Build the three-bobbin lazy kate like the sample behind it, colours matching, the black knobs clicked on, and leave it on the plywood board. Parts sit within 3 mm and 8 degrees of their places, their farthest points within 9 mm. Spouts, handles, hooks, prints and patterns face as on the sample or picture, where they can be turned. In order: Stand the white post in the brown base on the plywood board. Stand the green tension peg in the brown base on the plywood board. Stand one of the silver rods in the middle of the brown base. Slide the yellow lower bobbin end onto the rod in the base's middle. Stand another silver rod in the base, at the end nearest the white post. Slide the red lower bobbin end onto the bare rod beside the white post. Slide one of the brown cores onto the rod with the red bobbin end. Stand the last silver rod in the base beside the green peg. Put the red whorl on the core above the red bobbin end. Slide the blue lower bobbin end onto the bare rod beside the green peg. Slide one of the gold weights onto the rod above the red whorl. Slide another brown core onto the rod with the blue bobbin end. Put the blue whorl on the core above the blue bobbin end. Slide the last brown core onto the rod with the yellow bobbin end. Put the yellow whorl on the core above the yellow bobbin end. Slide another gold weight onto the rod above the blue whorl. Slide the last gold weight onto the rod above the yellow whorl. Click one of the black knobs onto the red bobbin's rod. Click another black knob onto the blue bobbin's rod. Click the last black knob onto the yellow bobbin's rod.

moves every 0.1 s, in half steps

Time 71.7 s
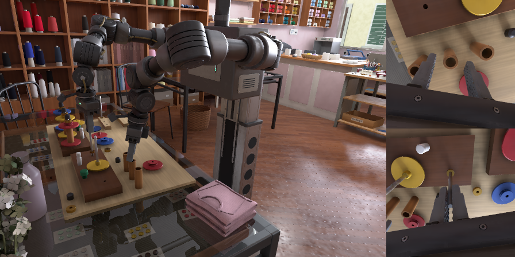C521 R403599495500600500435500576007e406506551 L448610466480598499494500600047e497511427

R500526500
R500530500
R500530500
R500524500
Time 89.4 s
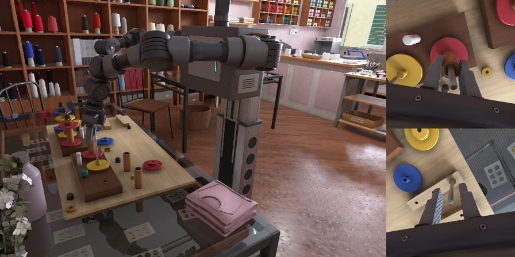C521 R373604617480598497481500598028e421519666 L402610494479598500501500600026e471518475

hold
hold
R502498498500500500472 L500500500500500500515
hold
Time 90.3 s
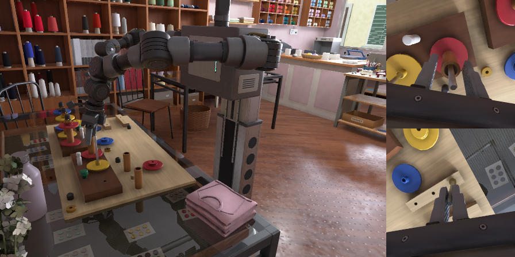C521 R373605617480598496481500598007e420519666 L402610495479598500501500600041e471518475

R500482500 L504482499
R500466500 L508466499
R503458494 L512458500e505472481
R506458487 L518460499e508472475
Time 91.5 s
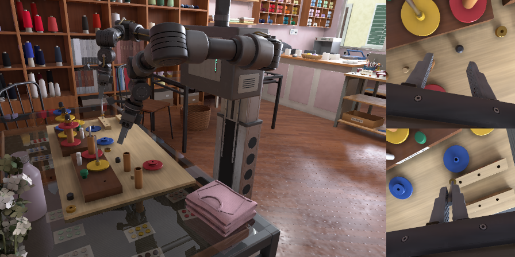C521 R387590582480598493466499594007e406507646 L437606491464593498497501600056e483512445

R544494391498482498500e456472402 L603538487500498512500
R544494391498482500500 L599542486500496512500
R546496394500484500500 L595546490500496512500
R546498396500482500500 L584546490500498512500
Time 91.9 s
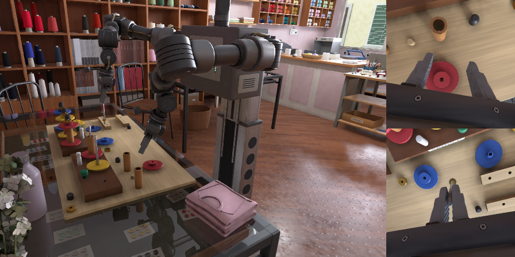C521 R396589560482598491455499589007e397502625 L456614489456590498494500600056e488519437

R544500393500482500500 L562542493499498508500
R542502393498482500500e487486383 L539534496
R542502393498482500500 L518520499500500502500
R542502393498482500500 L506508501
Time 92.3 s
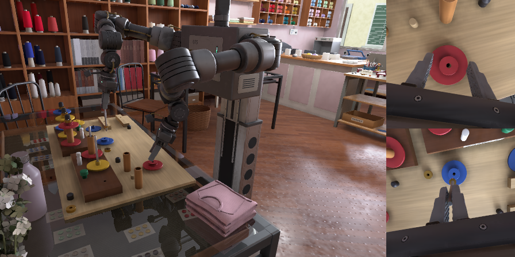C521 R404589539483598489444500583007e394499601 L463620488453588497494500600056e490527435

R542500393500484500500
R540500391500484500500 L500500500
R540502391500482500500e518496393
R539500390498482500500e525496397
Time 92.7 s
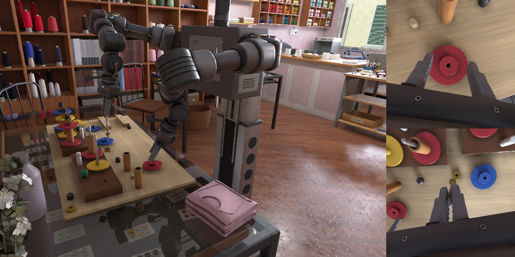C521 R412590517485598487434500575007e396499578 L463620488453588497494500600056e490528435

R536500392498482500500
R534498392500482500500
R530498391500482500500
R529496387498482500500
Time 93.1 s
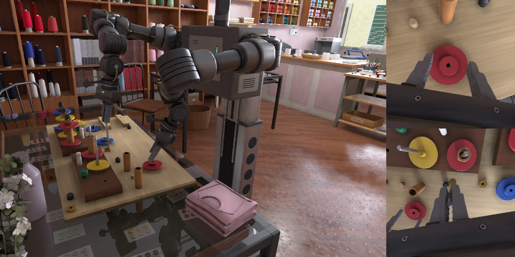C521 R419590495487598485425500567007e403500558 L463620488453588497494500600056e490528435

R527498387498482500500
R525498388500484500500
R522502390500484502500
R521504388498484502500e565508417
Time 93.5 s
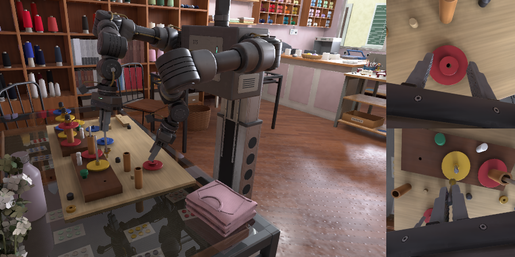C521 R424590472489598484418500558007e414502541 L463620488453588497494500600056e490528435

R518512393498486502500e571514418
R517516401498490500500
R515520425498494500500
R510516449
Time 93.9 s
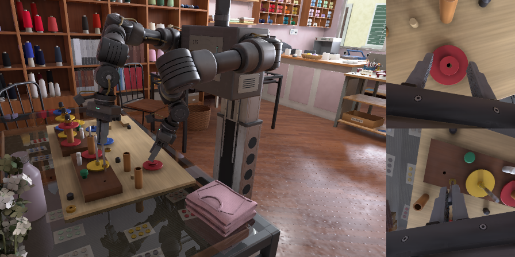C521 R427593454490598483415501552007e427506526 L463620488453588497494500600056e490528435

R504510476
hold
hold
hold
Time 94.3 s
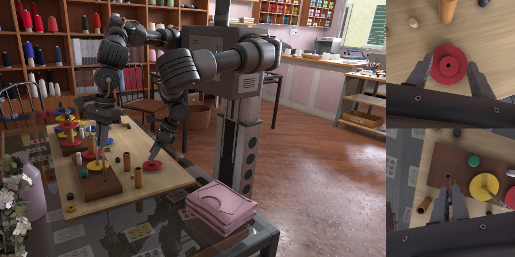C521 R427594453490598482415501552007e430507523 L463620488453588497494500600056e490528435

hold
R503502490
R505506481502498502500
R507512479
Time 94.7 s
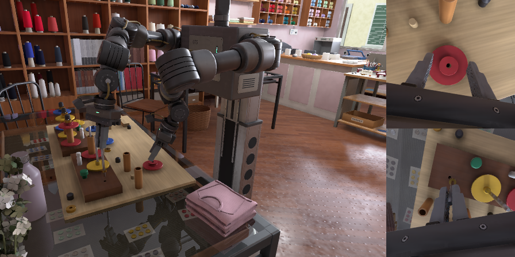C521 R428595450489598483414500551007e432508521 L463620488453588497494500600056e490528435

R507516483
R503518490
R501516496
R500518500
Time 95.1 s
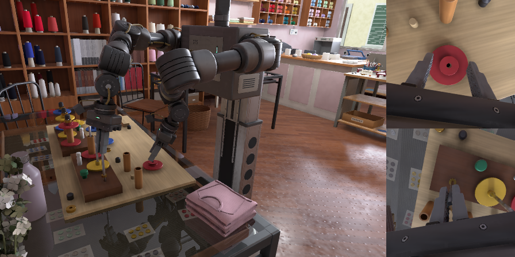C521 R428598448489598483414500551007e435511519 L463620488453588497494500600056e490528435

R500518500
R500522500
R500528500
R498530500
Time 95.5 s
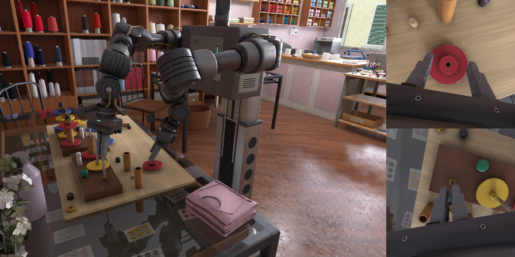C521 R429601448489598482414499551007e436513519 L463620488453588497494500600056e490528435

R498530500
R498524502
hold
hold
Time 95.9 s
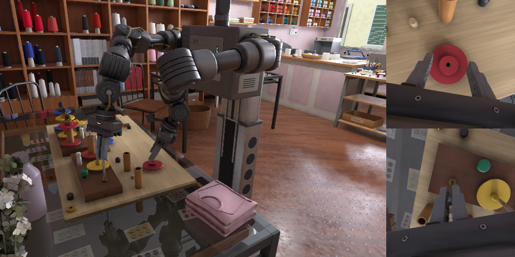C521 R429603448489598482414500551007e436515519 L463620488453588497494500600056e490528435

R500508500 L498516500500500498500
R500502500 L498530500
R500500500 L500540500
L500536498
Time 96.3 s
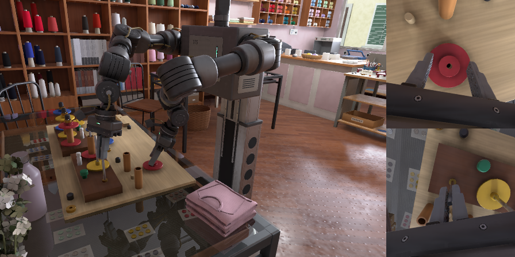C521 R429603448489598483414500551007e436514519 L463626488454589497494500600056e492533434

L500522500
L502508500
hold
R500500502500500500515 L500500500500500500460
L500500500500500500460
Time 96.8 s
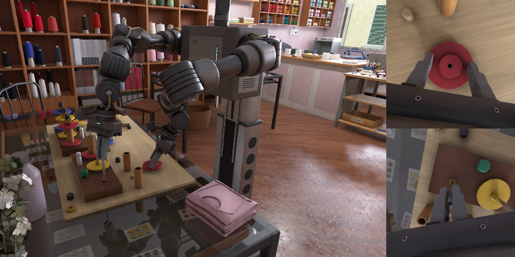C521 R429603448489598483414500551007e436514519 L463628488453588497494500600056e493536433

L500500502500500500460e495494503
hold
R500500500 L498500500500500500460
L500500500
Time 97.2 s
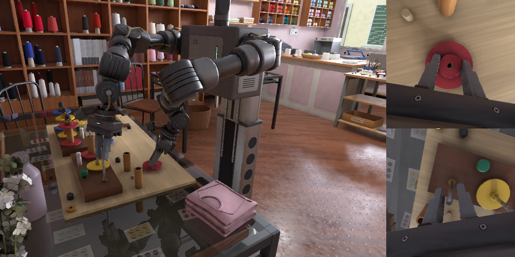C521 R428603449489598483414500551022e436514519 L463628488453588497494500600034e492535434

R500496500
R502482502
R503462507
R506446511
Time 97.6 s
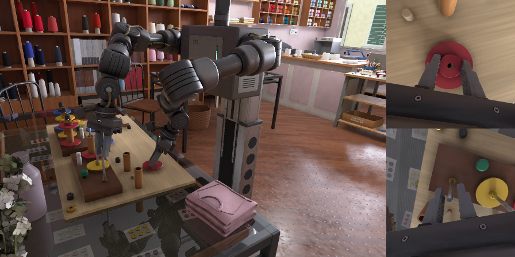C521 R429599449489598483414500551022e435512519 L463628488453588497494500600034e492535434

R506442515
R500452526
R492468541500502500515
R478480569498506502500
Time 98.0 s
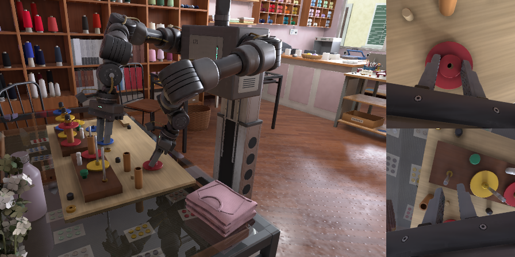C521 R429590454489598482414500552023e429504524 L463628488453588497494500600034e493535434

R466488594498508502500
R460492607496510501500
R459498611495512503500e423484596 L500496502
R457502613495514503500e431488597 L500484500
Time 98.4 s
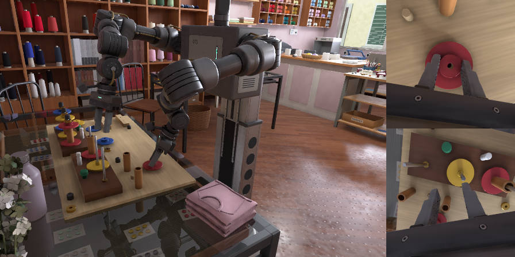C521 R422588474486597480418500558037e413501541 L463628488454588497494500600034e492535434

R457508611495514503500e439494596 L498464500
R454512608495514503500 L488440502
R452516608495514503500 L471424504500502500500
R448522607495514505500 L451418505
